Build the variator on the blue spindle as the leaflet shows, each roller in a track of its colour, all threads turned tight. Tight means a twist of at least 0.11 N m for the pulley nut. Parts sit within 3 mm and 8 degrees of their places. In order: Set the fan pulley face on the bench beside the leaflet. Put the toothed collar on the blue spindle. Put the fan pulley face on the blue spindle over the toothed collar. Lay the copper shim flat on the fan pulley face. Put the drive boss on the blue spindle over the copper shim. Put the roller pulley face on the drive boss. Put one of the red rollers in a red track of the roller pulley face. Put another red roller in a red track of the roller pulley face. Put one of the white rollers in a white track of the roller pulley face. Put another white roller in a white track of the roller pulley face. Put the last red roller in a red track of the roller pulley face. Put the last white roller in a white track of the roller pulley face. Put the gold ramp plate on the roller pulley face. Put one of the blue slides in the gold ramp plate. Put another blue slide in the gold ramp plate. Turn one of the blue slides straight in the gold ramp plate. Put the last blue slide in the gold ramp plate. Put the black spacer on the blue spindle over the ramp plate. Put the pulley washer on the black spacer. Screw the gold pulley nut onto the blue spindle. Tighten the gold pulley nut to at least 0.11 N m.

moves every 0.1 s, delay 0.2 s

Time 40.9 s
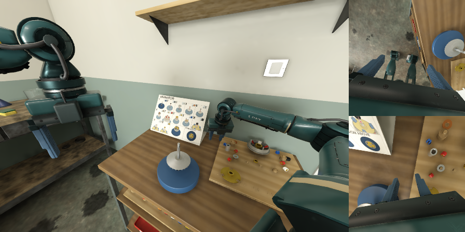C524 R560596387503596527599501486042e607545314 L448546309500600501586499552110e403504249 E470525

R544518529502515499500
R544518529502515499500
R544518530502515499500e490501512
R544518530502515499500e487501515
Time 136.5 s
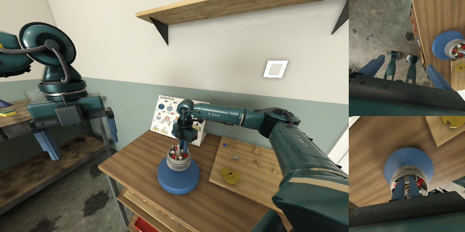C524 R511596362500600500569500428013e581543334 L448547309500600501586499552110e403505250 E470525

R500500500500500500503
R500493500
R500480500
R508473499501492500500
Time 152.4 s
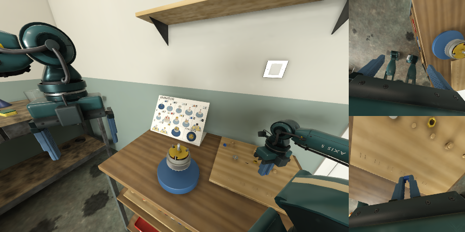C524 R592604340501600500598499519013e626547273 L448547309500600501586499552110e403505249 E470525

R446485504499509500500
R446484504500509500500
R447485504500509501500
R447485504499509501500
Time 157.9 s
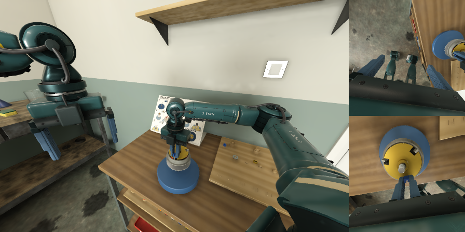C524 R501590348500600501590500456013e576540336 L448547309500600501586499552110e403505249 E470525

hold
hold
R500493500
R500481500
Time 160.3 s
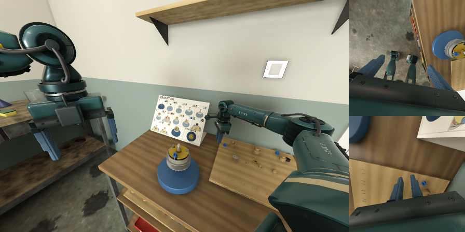C524 R567606395499600500495500600019e596546325 L448547309500600501586499552110e403505249 E470525

R531518523502471499500
R521516516501480499500
R511511509501488499500
hold
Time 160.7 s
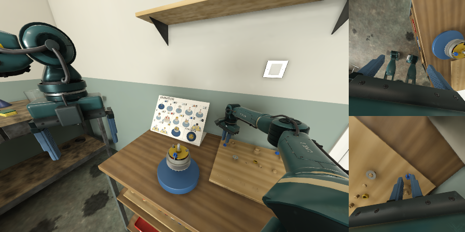C524 R581616406499600499450500586019e586550331 L448547309500600501586499552110e403505249 E470525

hold
hold
hold
R498505500500501500504
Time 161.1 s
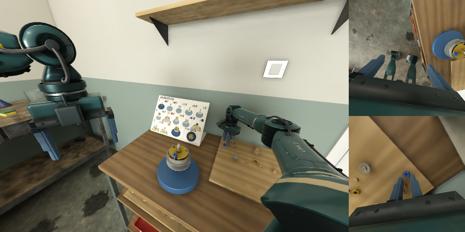C524 R582617407499600500446500584019e585551332 L448547309500600501586499552110e403505249 E470525

R497511499500502500500
R498515499
R499515500500501500500
R500510500
hold
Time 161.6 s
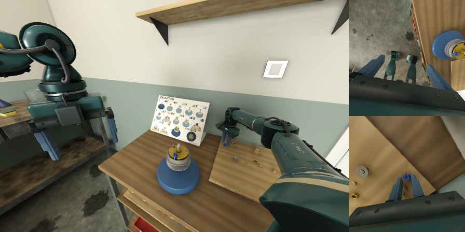C524 R582621406500600500447500585023e584552332 L448547309500600501586499552110e403505249 E470525

hold
hold
R500500500500500499485
hold
R500500500500500500500
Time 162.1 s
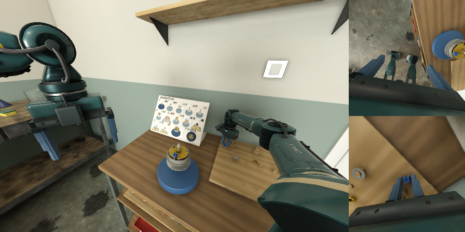C524 R582623406500600500447500585023e583554332 L448547309500600501586499552110e403505249 E470525

hold
hold
hold
R497494499500502500500
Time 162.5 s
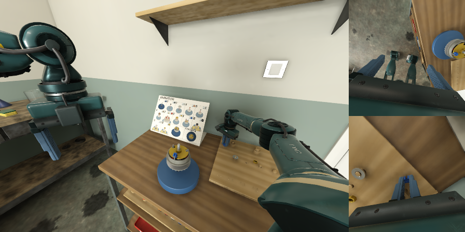C524 R582623406500600500448500585013e583554332 L448547309500600501586499552110e403505249 E470525

R491483496500504500500
R480475490499510500500
R465475482499518501500
R455476477499524501500
R451476475499526501500
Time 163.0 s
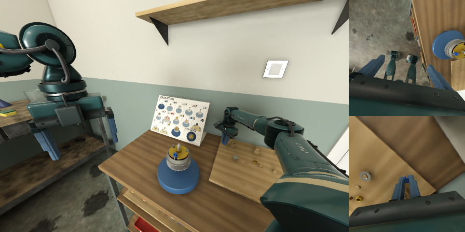C524 R578617405500600500454500589013e587551330 L448547309500600501586499552110e403505249 E470525

R451476476498526501500
R451477476498526501500e500491501
R451476476498526501500e498491503
R451476476499526501500e492491505
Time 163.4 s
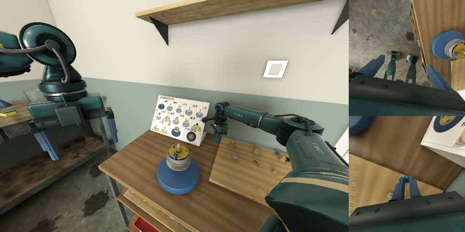C524 R559607395500600500487500599013e593547327 L448547309500600501586499552110e403505250 E470525

R451476476499526500500
R451476476499526500500
R452476476499527500500
R451476477499527501500
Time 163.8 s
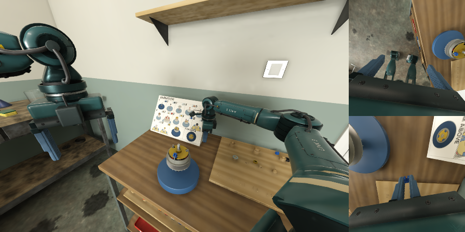C524 R539597385500600500523500597013e590543329 L448547309500600501586499552110e403505249 E470525

R451476477498526501500
R452475477498526500500
R453478477499526500500e472486511
R454482477500525500500e471487510
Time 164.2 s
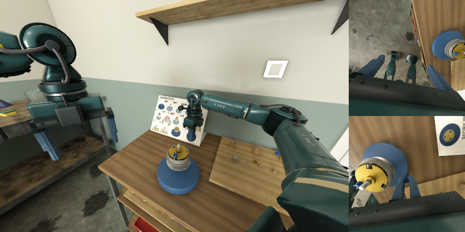C524 R519587375500600500558500582013e582540333 L448547309500600501586499552110e403505249 E470525

R464494482499520500500
R481511491499511500500
R495519498
hold
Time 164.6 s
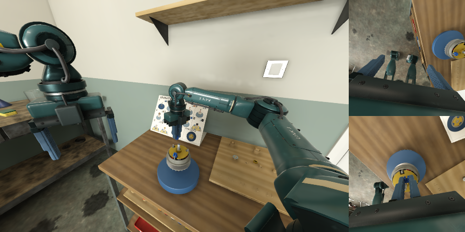C524 R501580365500600500581500558013e571536337 L448547309500600501586499552110e403505250 E470525

hold
R500500500
hold
hold
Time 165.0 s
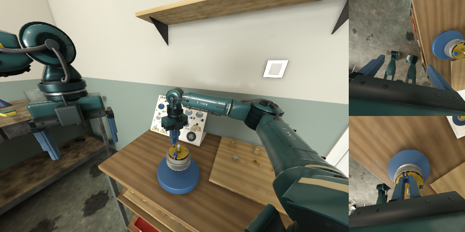C524 R500585365500600500583500556013e570538337 L448547309500600501586499552110e403505249 E470525

R500503499500497500500
R499506498501495500500
R499508498
R499508499500498500500
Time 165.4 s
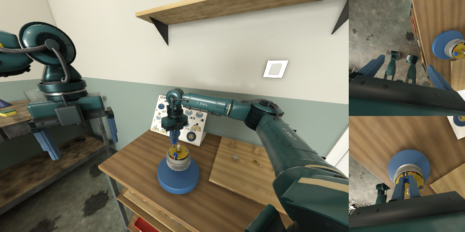C524 R500585364500600500582500558013e570538337 L448547309500600501586499552110e403505249 E470525

R500507500
R499505500500498500500
R499504500500497500500
R499504500500496500500
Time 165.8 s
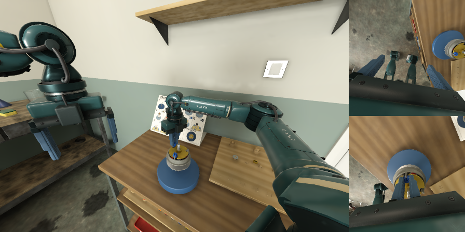C524 R500588364500600500580500560013e571539337 L448547309500600501586499552110e403505249 E470525

R499504500
hold
R499502499500497500500
R499502499500496500500
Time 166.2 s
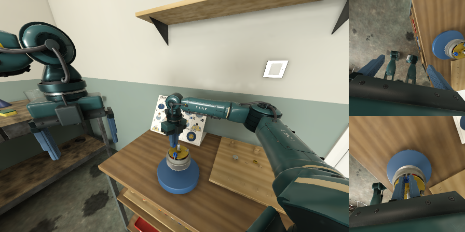C524 R499590364500600500577500563013e570540338 L448547309500600501586499552110e403505249 E470525

R500503500500500500500
R501503501500506500500
R501504501500504500500
R500505501500500500500
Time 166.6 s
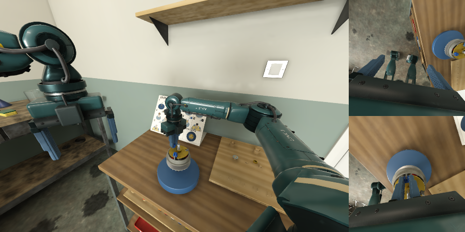C524 R499590364500600500577500564013e570540338 L448547309500600501586499552110e403505250 E470525

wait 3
R500502501
R500500501500499500500
R499500500500497500500
R499500500500496500500
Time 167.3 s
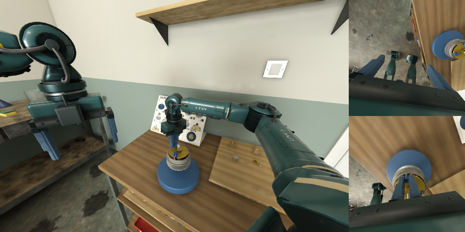C524 R499590364500600500578500563013e570540338 L448547309500600501586499552110e403505250 E470525

R498500499500495500500
R498500499500495500500
R498500498500495500500
R499501499500495500500
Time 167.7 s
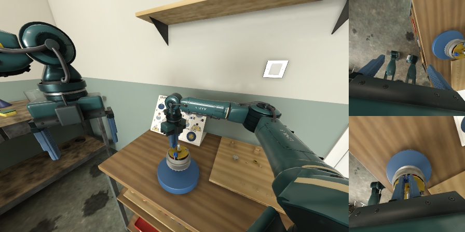C524 R499590364500600500574500567013e570540338 L448547309500600501586499552110e403505249 E470525

R499503499
R500505500
R500505500500500501500
hold
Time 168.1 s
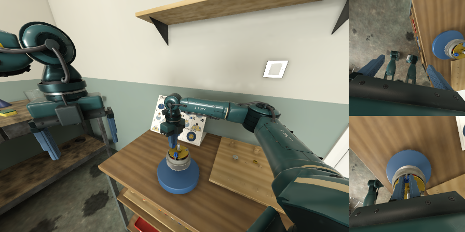C524 R498590364501600500570500571013e569540338 L448547309500600501586499552110e403505250 E470525

hold
R500502500
R500500500
R500500501500502500500
R501500501500504500500
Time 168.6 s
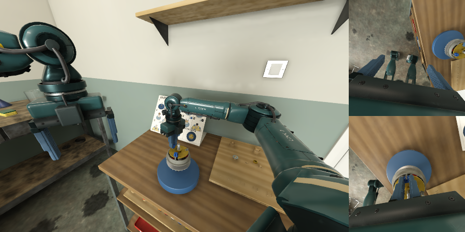C524 R498590363500600500570500572013e570540338 L448547309500600501586499552110e403505250 E470525

R501500501500505500500
R502500501500506500500
R502500502500506500500
R502500502500505500500
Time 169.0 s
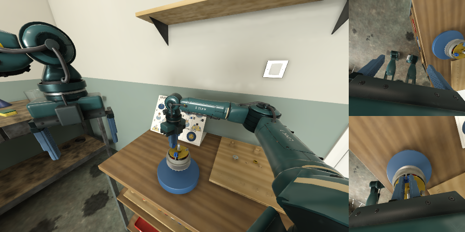C524 R499590364500600500573500568013e570540338 L448547309500600501586499552110e403505249 E470525

R501501502500505500500
R501501501500505500500
R502501501500505500500
R502500501500506500500
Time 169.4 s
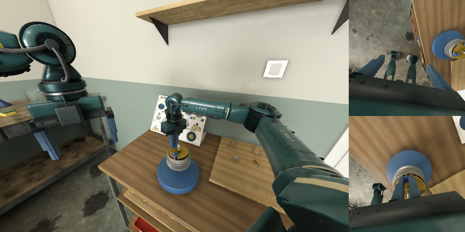C524 R499590364500600500579500562013e570540338 L448547309500600501586499552110e403505249 E470525

R502500501500506500500
R502501501500505500500
R501503501
R500505501
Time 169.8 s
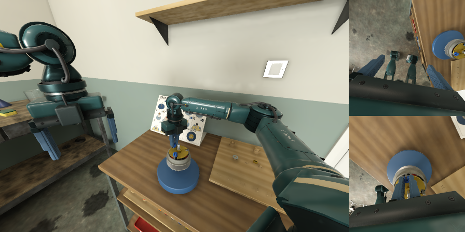C524 R500590365500600500583500555013e571540338 L448547309500600501586499552110e403505249 E470525

hold
hold
R500499501500500500500
R500493500
R500487500500500500500
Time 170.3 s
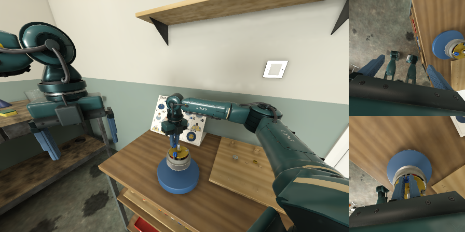C524 R500590365500600500584500554013e571540338 L448547309500600501586499552110e403505250 E470525

R500485499
R500491500
R500497500
hold
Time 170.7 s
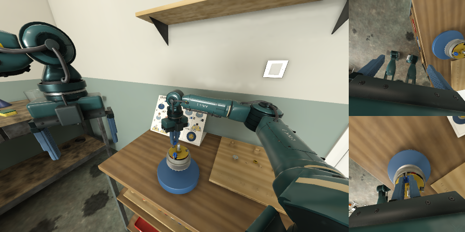C524 R500586365500600500584500554013e571539337 L448547309500600501586499552110e403505249 E470525

hold
R500501500
R500503499500499500500
R500507499
R500509500
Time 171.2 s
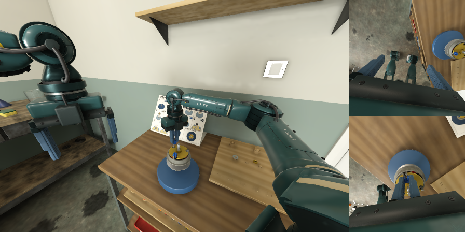C524 R500585365500600500584500554013e570539337 L448547309500600501586499552110e403505249 E470525

R500508500500497500500
R498506499500494500500e499497500
R497504499500492500500e499497500
R497502499500492500500
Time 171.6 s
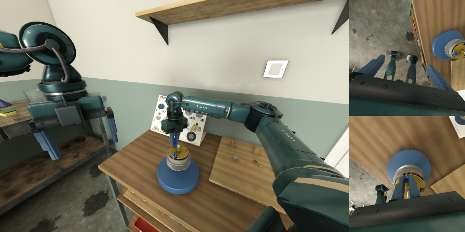C524 R500588364500600500582500557013e571540337 L448547309500600501586499552110e403505249 E470525

R498502499500495500500
R499503500500497500500
R499502499500496500500
R499502499500495500500
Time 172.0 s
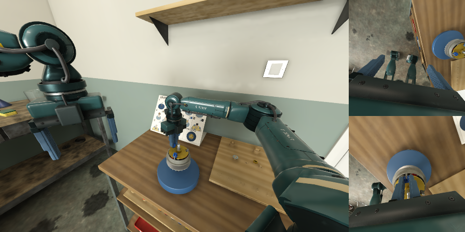C524 R499590364500600500577500564013e570539338 L448547309500600501586499552110e403505249 E470525

R500501500500500500500
R501501501500507500500
R501501501500506500500
R500503500500500500500
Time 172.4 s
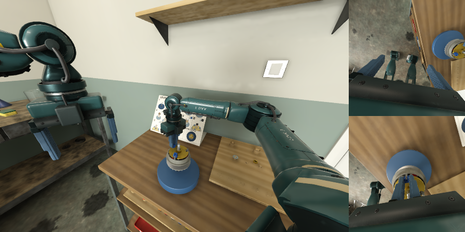C524 R499590364500600500575500566013e570539338 L448547309500600501586499552110e403505249 E470525

hold
hold
hold
R501500501500503500500
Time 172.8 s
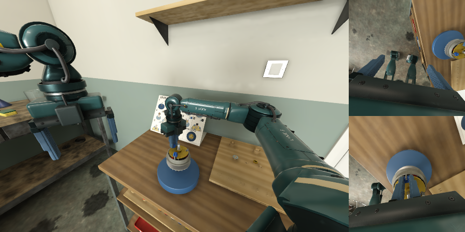C524 R499591364500600500577500564013e570540338 L448547309500600501586499552110e403505249 E470525

R502500501500507500500
R503500502500510500500
R503500502500509500500
R502500502500506500500
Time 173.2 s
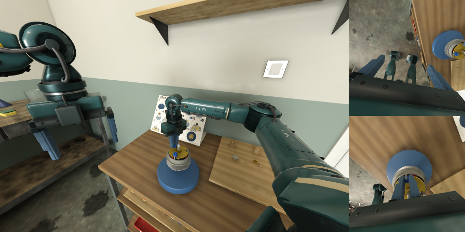C524 R499591364500600500581500559013e570540338 L448547309500600501586499552110e403505249 E470525

hold
hold
R500501500500500500510
R500501500500500500507
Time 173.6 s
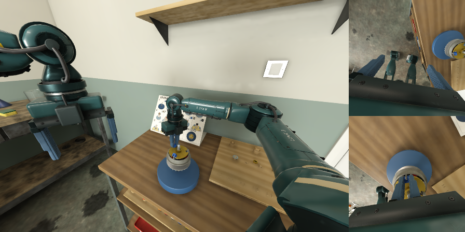C524 R500591365500600500585500553013e571540338 L448547309500600501586499552110e403505249 E470525

hold
hold
R500497500
R500487500
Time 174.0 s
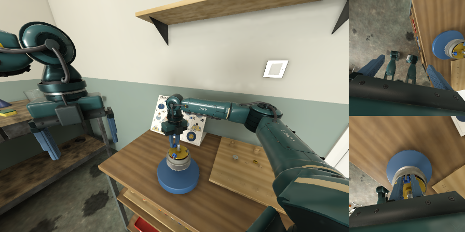C524 R500591365500600500585500553020e571540337 L448547309500600501586499552110e403505249 E470525

R500476499500501500500
R499467495503507501500
R497466490506516503500
R497479483511527503500
